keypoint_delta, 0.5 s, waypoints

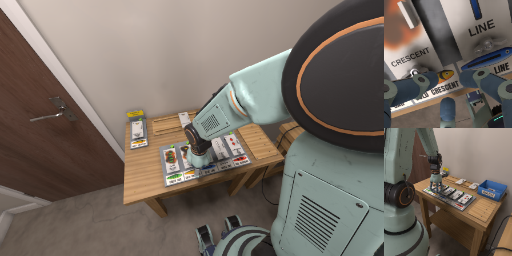R 25 585 269, 0 100 0, 80 0 -60, 28, tips 0 -20 146, 20 11 147, -20 11 147. Base. Head -16 50. Camera 621, 0 77 64, 100 0 0

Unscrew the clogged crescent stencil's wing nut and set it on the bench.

R481501520497499503504499497t500498500i500500500m501500500 B500500500 E499499
